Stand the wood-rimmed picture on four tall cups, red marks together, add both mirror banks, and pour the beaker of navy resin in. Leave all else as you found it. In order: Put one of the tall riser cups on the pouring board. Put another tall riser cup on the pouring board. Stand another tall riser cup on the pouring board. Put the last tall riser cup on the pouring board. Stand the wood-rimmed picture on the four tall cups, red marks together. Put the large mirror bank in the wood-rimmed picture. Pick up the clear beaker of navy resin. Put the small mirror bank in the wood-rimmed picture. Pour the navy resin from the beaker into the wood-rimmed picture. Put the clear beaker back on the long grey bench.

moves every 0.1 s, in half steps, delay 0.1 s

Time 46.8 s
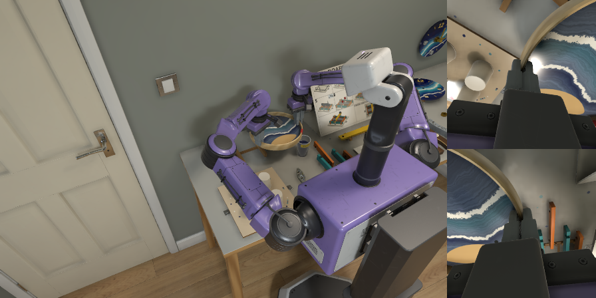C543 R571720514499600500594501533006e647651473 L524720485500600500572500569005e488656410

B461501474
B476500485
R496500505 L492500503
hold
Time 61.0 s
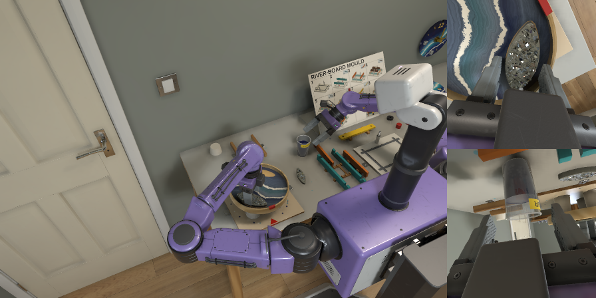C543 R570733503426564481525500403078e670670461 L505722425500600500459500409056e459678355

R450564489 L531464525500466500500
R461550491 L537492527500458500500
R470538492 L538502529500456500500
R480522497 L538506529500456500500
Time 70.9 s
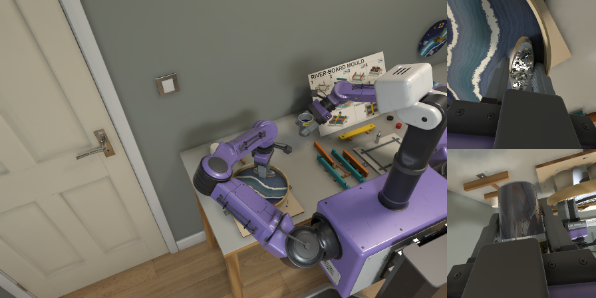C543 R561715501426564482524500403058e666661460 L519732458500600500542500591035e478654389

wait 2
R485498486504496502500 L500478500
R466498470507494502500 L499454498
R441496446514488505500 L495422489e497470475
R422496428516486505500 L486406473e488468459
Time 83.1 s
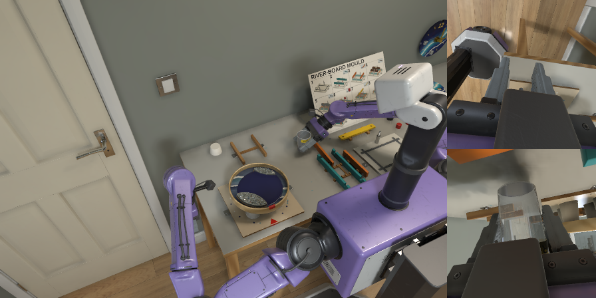C543 R561740501425564482524501403057e663674464 L455709385500600500464500593035e469690311

R500526500
R500522500
R500514500
R500508500499500498522
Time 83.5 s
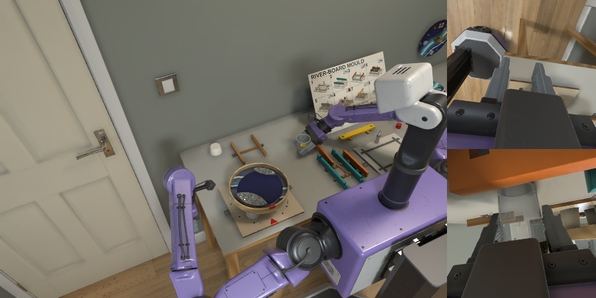C543 R561744501425564482525501403057e662676464 L455709385500600500464500593035e469690311

hold
hold
hold
R502498499
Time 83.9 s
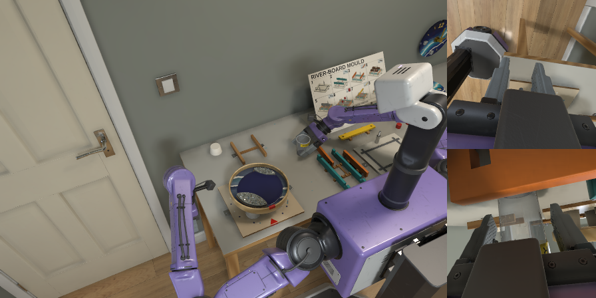C543 R561745501426564481525500403079e662676464 L455709386500600500464500593035e469690311

hold
hold
hold
R500484500
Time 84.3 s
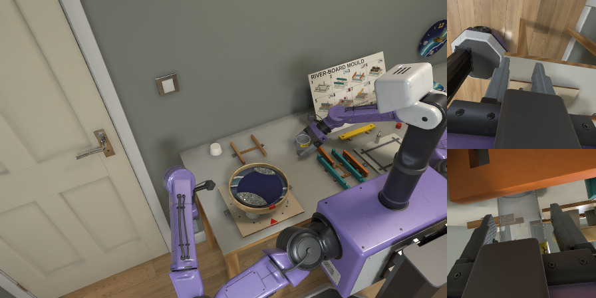C543 R561745501426564481525500403079e662676464 L455709385500600500464500593035e469690311

R500464500
R500432500e517472493
R500408500e517458490
R500392500e518450487
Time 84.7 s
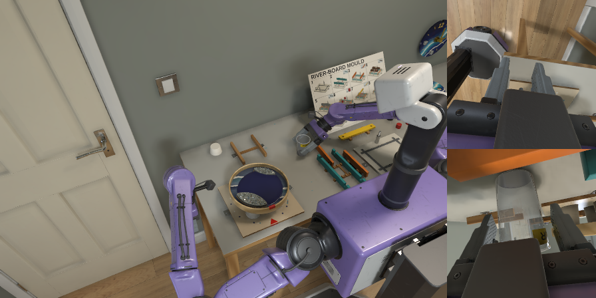C543 R561738501426564482524500403079e664671463 L455709386500600500464500593035e469690311

R500386500e517448485
R499386498500500500500
R500390500
R502410499
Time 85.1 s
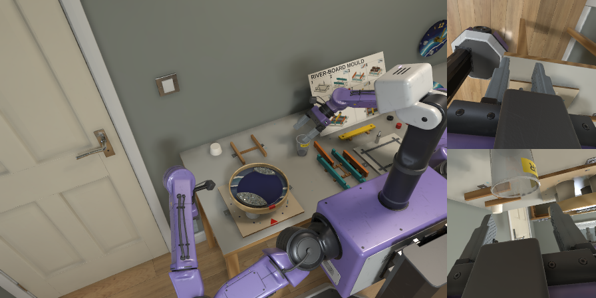C543 R561718501426564482524500403079e666662461 L455709385500600500464500593035e469690311

R502434499
R499464498
hold
hold
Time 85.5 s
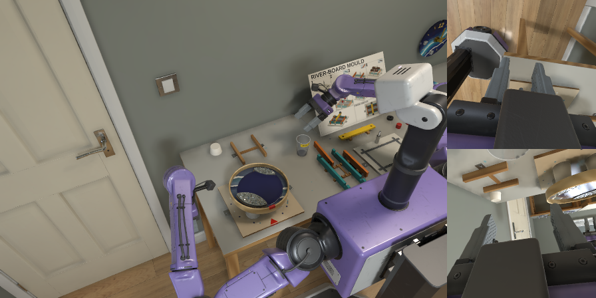C543 R561707501426564482524500403079e667658459 L455709385500600500464500593035e469690311

hold
hold
hold
hold
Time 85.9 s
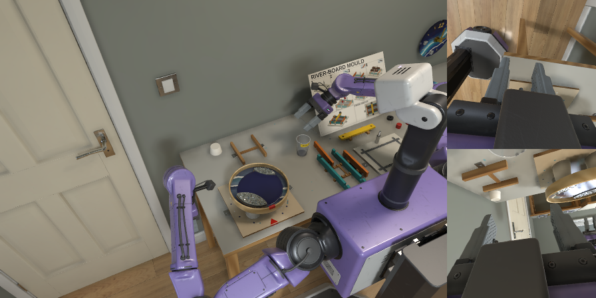C543 R561707501426564482524500403079e667658459 L455709385500600500464500593035e469690311

hold
hold
hold
hold
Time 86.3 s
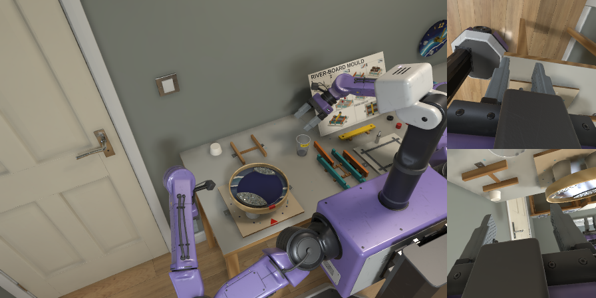C543 R561707501426564482524500403079e667658459 L455709385500600500464500593035e469690311

hold
hold
hold
hold
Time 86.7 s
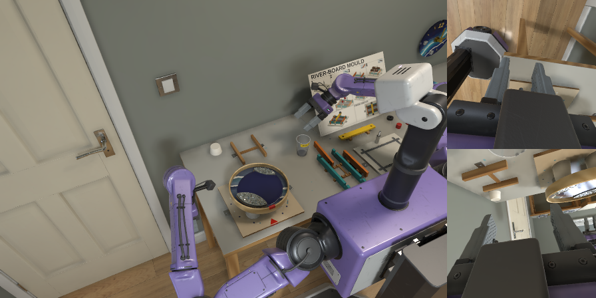C543 R561707501426564482524500403079e667658459 L455709385500600500464500593035e469690311

hold
hold
hold
hold
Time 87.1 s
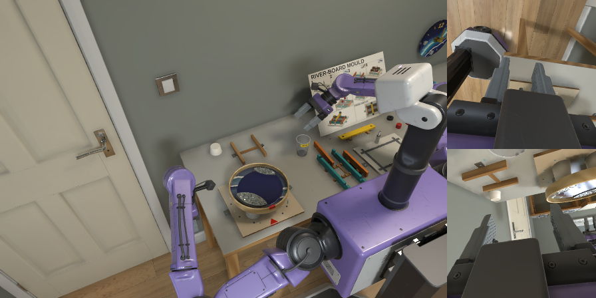C543 R561707501426564482524500403079e667658459 L455709385500600500464500593035e469690311

done
